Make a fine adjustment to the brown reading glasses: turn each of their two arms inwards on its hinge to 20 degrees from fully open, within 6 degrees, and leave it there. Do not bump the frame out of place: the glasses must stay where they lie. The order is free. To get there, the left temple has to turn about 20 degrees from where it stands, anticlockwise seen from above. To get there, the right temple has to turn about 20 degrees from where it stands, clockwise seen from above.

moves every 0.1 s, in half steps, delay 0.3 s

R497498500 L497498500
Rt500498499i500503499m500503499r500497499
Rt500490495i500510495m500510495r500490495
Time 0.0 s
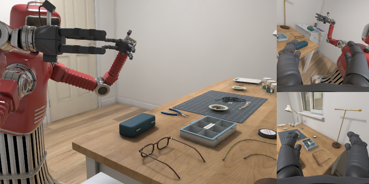C514 R474507405599507513514492401126t518426647i518574647m482574647r482426647e388578384 L473520556482507402408465515126t518574647i518426647m482426647r482574647e439583625

Rt500481488i500520489m500520489r500480489
Rt500476483i500524484m500524484r500476484
Rt500481485i500520486m500520486r500480486
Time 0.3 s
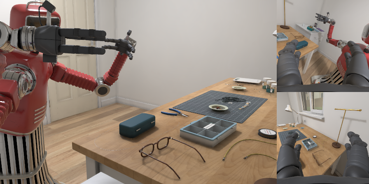C514 R474507405599507513514492401126t518425646i518575646m482575646r482425646e388578384 L473520556481507402408465515126t518574647i518426647m482426647r482574647e439583625

Rt500490491
hold
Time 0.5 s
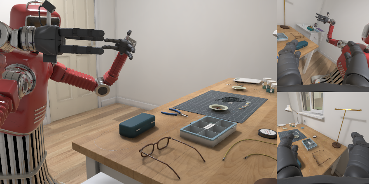C514 R474507405599507513514492401126t518413639i518586641m482586641r482414641e388578384 L473520556481507402408465515126t518574647i518426647m482426647r482574647e439583625

Ri500502498m500502498r500498498
hold
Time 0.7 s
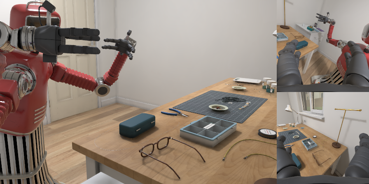C514 R474507405599507513514492401126t518400629i518599631m482599631r482401631e388578384 L473520556481507402408465515126t518574647i518426647m482426647r482574647e439583625

R506496500500504503500t500504502i500496502m500496502r500504502
R517498501501510507500t500508506i500492505m500492505r500508505
R529502504500516513500t500510508i500489506m500489506r500511506
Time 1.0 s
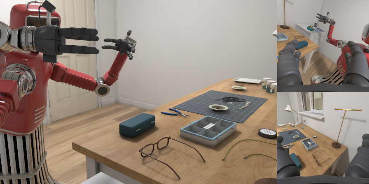C514 R474507405599507513514492401126t518399627i518602629m482602629r482398629e388578384 L473520556481507402408465515126t518574647i518426647m482426647r482574647e439583625

R539510503500520518500t500511509i500489507m500489507r500511507
R549520503501524520500t500501501i500497502m500497502r500503502
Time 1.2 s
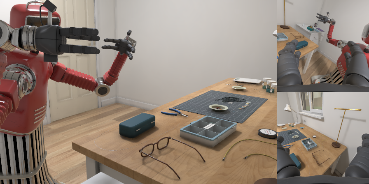C514 R475507405599509512512492401126t518401628i518599631m482599631r482401631e388578384 L473520556481507402408465515126t518574647i518426647m482426647r482574647e439583625

R555528503502528521500t500501501i500497502m500497502r500503502
R558538503504530523500t500501501i500499501m500499501r500501501 L500496500
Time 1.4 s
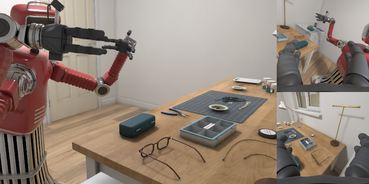C514 R478508405599514505506493400126t518407634i518593634m482593634r482407634e388573382 L473520556481507402408465515126t518574647i518426647m482426647r482574647e439583625

R558544503505528525500t500504504i500496503m500496503r500504503
R557554502507528523500t500501500i500499500m500499500r500501500
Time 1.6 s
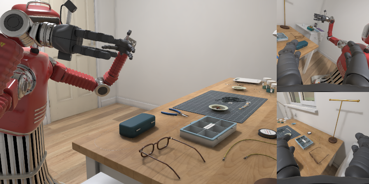C514 R484511405598521496498493400126t518410636i518590637m482590637r482410637e389567381 L473520556482507402408465515126t518574647i518426647m482426647r482574647e439583625

R558560503508528522500t500502501i500496502m500496502r500504502
R558566503508530522500t500502501i500499501m500499501r500501501
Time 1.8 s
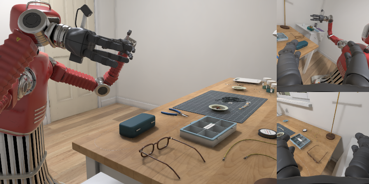C514 R490515405594530486488494401126t518410636i518589637m482589637r482411637e390559379 L473520556482507402408465515126t518574647i518426647m482426647r482574647e439583625

R558568503510530521500t500504503i500497502m500497502r500503502
R555570503511530522500t500503502
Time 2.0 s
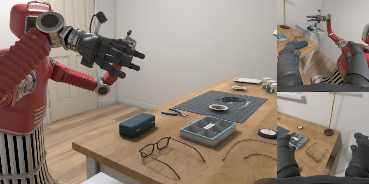C514 R497522405590538478478495403126t518412637i518587638m482587638r482413638e393552379 L473520556482507402408465515126t518574647i518426647m482426647r482574647e439583625

R554572504512528521500
R552572503514528520500t500499500i500501500m500501500r500499500e557432527
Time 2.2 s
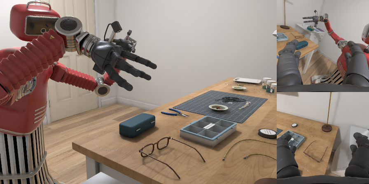C514 R503529405583546470468496405126t518413638i518586639m482586639r482414639e396544379 L473520556482507402408465515126t518574647i518426647m482426647r482574647e439583625

R548572501513528518500 L497498500
R544570502516528518500
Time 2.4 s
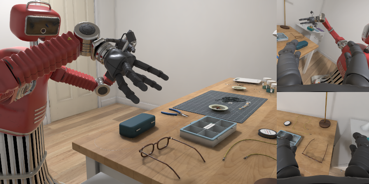C514 R509537405576554463458497409126t518415640i518585640m482585640r482416640e400535380 L473520556482507402408465515126t518574647i518426647m482426647r482574647e439583625

R541568502516528518500
R535560502516528515500
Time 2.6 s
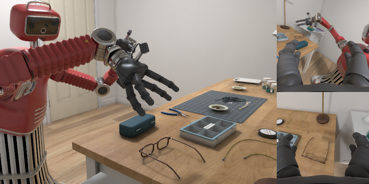C514 R514545405568561459449498414126t518415640i518585640m482585640r482415640e406527383 L473520556482507402408465515126t518574647i518426647m482426647r482574647e439583625

R530552501514526514500e558488535
R523538502512520511500e548514522
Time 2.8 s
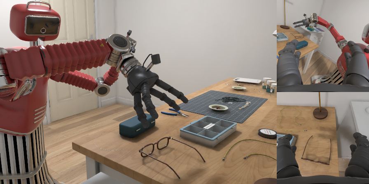C514 R518553405559567455440499420126t518414640i518586639m482586639r482414639e413521387 L473520556482507402408465515126t518574647i518426647m482426647r482574647e439583625

R517528501511514509500e539532512
R509516498507510505500e525530505
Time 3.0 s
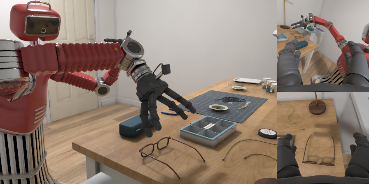C514 R522560405550573453432499426126t518414640i518586639m482586639r482414639e419517392 L473520556482507402408465515126t518574647i518426647m482426647r482574647e439583625

Re507516499
R499498498
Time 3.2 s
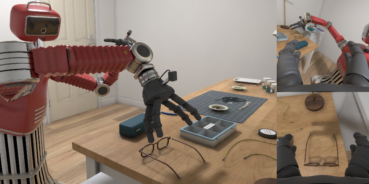C514 R524564406544577453428499431126t518414640i518586639m482586639r482414640e425518394 L473520556482507402408465515126t518574647i518426647m482426647r482574647e439583625

hold
hold
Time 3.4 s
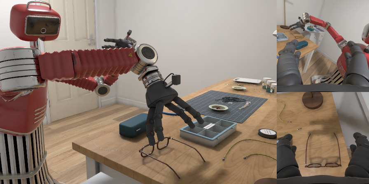C514 R525566405541579454425499433126t518414640i518586640m482586640r482414640e428522395 L473520556482507402408465515126t518574647i518426647m482426647r482574647e439583625

hold
R497496500
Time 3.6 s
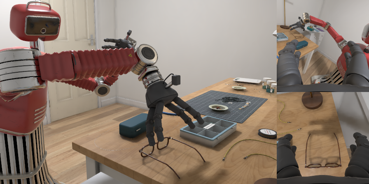C514 R525566405541578454425500433126t518414640i518586640m482586640r482414640e428522395 L473520556482507402408465515126t518574647i518426647m482426647r482574647e439583625

R496494501
hold
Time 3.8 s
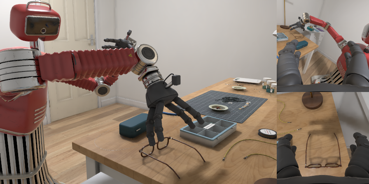C514 R525566405541578454425500433126t518414640i518586640m482586640r482414640e428522395 L473520556481507402408465515126t518574647i518426647m482426647r482574647e439583625

hold
R499496498
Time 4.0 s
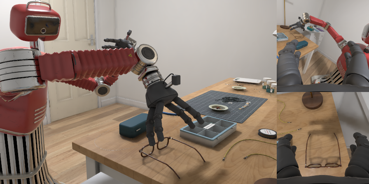C514 R525566405541578454426500433126t518414640i518586640m482586640r482414640e428522395 L473520556481507402408465515126t518574647i518426647m482426647r482574647e439583625

hold
R499500498
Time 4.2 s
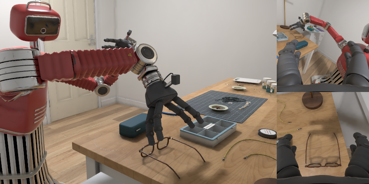C514 R525566406541578454426500433126t518414640i518586640m482586640r482414640e428522395 L473520556481507402408465515126t518574647i518426647m482426647r482574647e439583625

R500512500e503514497
R501526502503500500500e506530495
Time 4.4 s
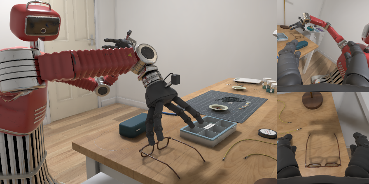C514 R525566405541578454426500433126t518414640i518586640m482586640r482414640e428522395 L473520556481507402408465515126t518574647i518426647m482426647r482574647e439583625

R501536502e508540494
R500538500500498500500e505548490
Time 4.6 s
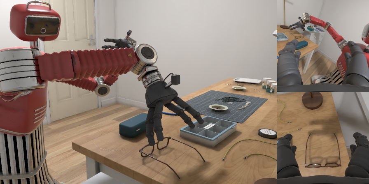C514 R525566405541578454426500433126t518414640i518586640m482586640r482414640e428522395 L473520556481507402408465515126t518574647i518426647m482426647r482574647e439583625

R499534498e504544492
R499528498e503536495 Le504504499
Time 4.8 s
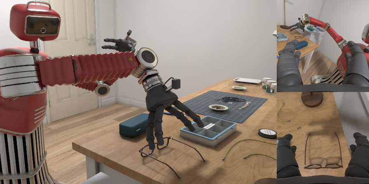C514 R525570406541579454426500433126t518414640i518586640m482586640r482414640e428525394 L473520556481507402408465515126t518574647i518426647m482426647r482574647e439583625

R498518501e500524497
R497508500e502518499
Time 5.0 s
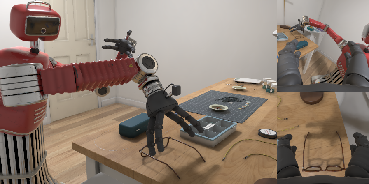C514 R525574406541579454426500433126t518414640i518586640m482586640r482414640e429530393 L473520556482507402408465515126t518574647i518426647m482426647r482574647e439583625

R497502500e499506498
Re500502500
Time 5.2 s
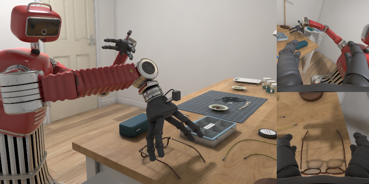C514 R525577406541579454426500433126t518414640i518586640m482586640r482414640e429534393 L473520556481507402408465515126t518574647i518426647m482426647r482574647e440584625

hold
R497496500
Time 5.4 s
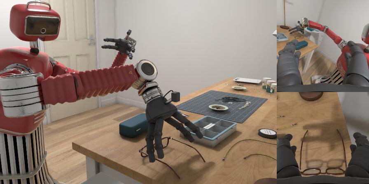C514 R525578405542579455426500433126t518414640i518586640m482586640r482414640e429535393 L473520556481507402408465515126t518574647i518426647m482426647r482574647e439583625

Rt500504502i500497502m500497502r500503502
Rt500507504i500493504m500493504r500507504
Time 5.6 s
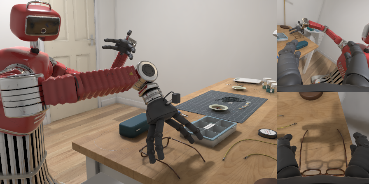C514 R525578406542579454426500433126t518414640i518586640m482586640r482414640e429536393 L473520556481507402408465515126t518574647i518426647m482426647r482574647e439583625

Rt500510506i500490506m500490506r500510506
Rt500511506i500489506m500489506r500511506
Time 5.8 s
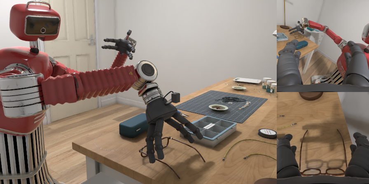C514 R525578406542579454426500433126t518414640i518586640m482586640r482414640e429536393 L473520556481507402408465515126t518574647i518426647m482426647r482574647e439583625

Rt500509504i500489504m500489504r500511504
Rt500508501i500488502m500488502r500512502
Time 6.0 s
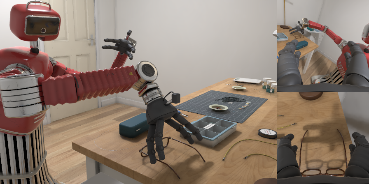C514 R525578405542579454426500433126t518418642i518582642m482582642r482418642e429536393 L473520556481507402408465515126t518574647i518426647m482426647r482574647e439583625

Rt500505500i500489501m500489501r500511501
Rt500504500i500490500m500490500r500510500
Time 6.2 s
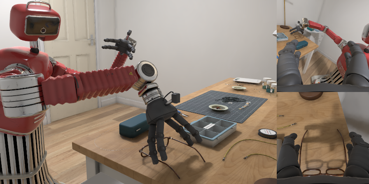C514 R525578405542579454426500433126t518425646i518576645m482576645r482424645e429536393 L473520556481507402408465515126t518574647i518426647m482426647r482574647e439583625

Rt500504500i500490500m500490500r500510500
Rt500507500i500490500m500490500r500510500
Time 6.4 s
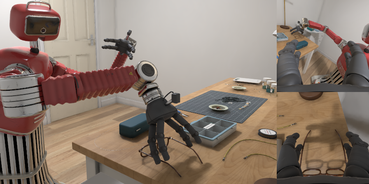C514 R525578405542579454426500433122t518430647i518568647m482568647r482432647e429536393 L473520556481507402408465515126t518574647i518426647m482426647r482574647e439583625

Rt500509500i500496500m500496500r500504500
Rt500510500i500496500m500496500r500504500
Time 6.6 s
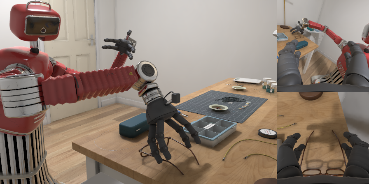C514 R525578405542579454426500433114t518432647i518562647m482562647r482438647e429536393 L473520556481507402408465515126t518574647i518426647m482426647r482574647e439583625

Rt500502500
Rt500498500i500495500m500495500r500505500
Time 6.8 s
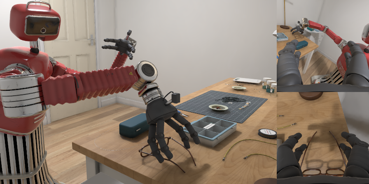C514 R525578405542579454426500433103t518437647i518556647m482556647r482444647e429536393 L473520556481507402408465515126t518574647i518426647m482426647r482574647e439583625

Rt500498500i500500499m500499500r500501500
Rt500503500i500500499
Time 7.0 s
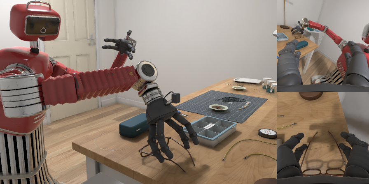C514 R525578405542579454426500433096t518443647i518555647m482555647r482445647e429536393 L473520556481507402408465515126t518574647i518426647m482426647r482574647e439583625

Ri500498500m500498500r500502500
Rt500504500i500496501m500496500r500504500
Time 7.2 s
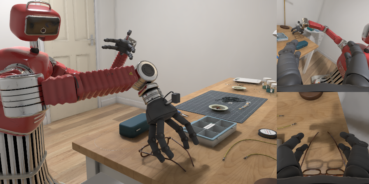C514 R525578405542579454426500433096t518441647i518553647m482553647r482447647e429536393 L473520556481507402408465515126t518574647i518426647m482426647r482574647e439583625

Rt500501500i500500501m500500499r500500499
Rt500502500i500502500m500502500r500498500
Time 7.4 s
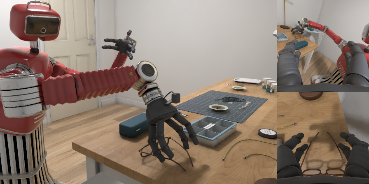C514 R525578405542579454426500433095t518443647i518553646m482553647r482447647e429536393 L473520556481507402408465515126t518574647i518426647m482426647r482574647e439583625

hold
hold
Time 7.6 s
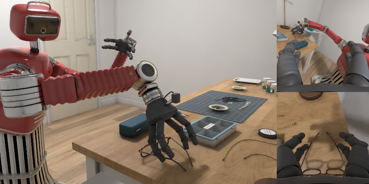C514 R525578405542579454426500433090t518445647i518551647m482551647r482449647e429536393 L473520556481507402408465515126t518574647i518426647m482426647r482574647e439583625

R500494500t500499500i500503500m500502500r500498500
R500492500t500495500i500506500m500505500r500495500
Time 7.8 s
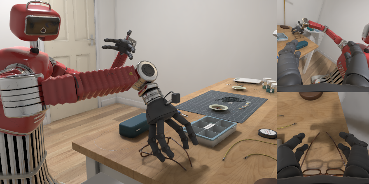C514 R525578405542579454426500433091t518445647i518552647m482552647r482447647e429536393 L473520556481507402408465515126t518574647i518426647m482426647r482574647e439583625

R498486501t500492500i500509500m500509500r500491500
R497478500t500489500i500511500m500511500r500489500
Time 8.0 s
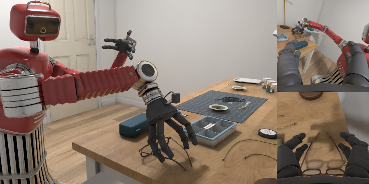C514 R525578405542579454426500433091t518446647i518553647m482554647r482446647e429536393 L473520556481507402408465515126t518574647i518426647m482426647r482574647e439583625

R493460501t500489500i500511500m500512500r500488500e497478500
R490442503499500498500t500491500i500511500m500511500r500489500
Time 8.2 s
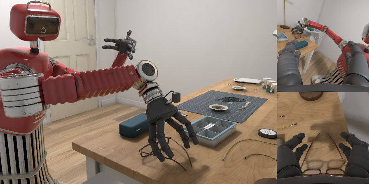C514 R525578406541579454426500433097t518443647i518557647m482556647r482444647e429536393 L473520556481507402408465515126t518574647i518426647m482426647r482574647e439583625

R481424508497500497500t500491499i500511499m500511499r500489499
R471418512496500495500t500489496i500511496m500511496r500489496
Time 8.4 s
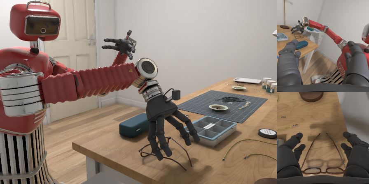C514 R525575405542579454426500433111t518436647i518563647m482563647r482437647e429535393 L473520556481507402408465515126t518574647i518426647m482426647r482574647e439583625

R462418514495502494500t500488495i500510495m500510495r500490495
R457424518493502495500t500492496
